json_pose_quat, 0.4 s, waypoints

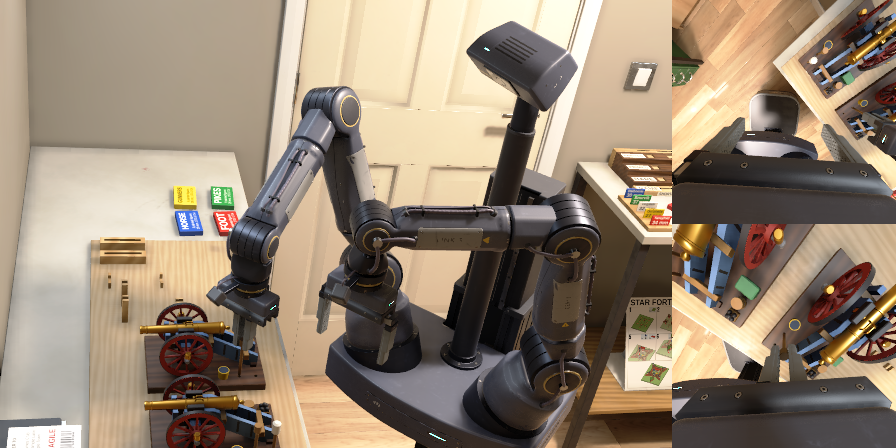R 351 -297 112, -1 0 -100, 0 -100 0, 11. L 372 -65 251, 0 0 -100, 0 -100 0, 110. Base. Camera 1512 482 1208, -76 -41 -50, -54 83 14
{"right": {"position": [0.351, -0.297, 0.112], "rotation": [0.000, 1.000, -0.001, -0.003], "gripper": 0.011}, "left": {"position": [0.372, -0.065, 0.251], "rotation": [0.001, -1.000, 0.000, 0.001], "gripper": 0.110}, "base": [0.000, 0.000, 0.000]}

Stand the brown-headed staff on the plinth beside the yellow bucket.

{"right": {"position": [0.350, -0.297, 0.108], "rotation": [-0.002, 1.000, -0.001, 0.001], "gripper": 0.000}}
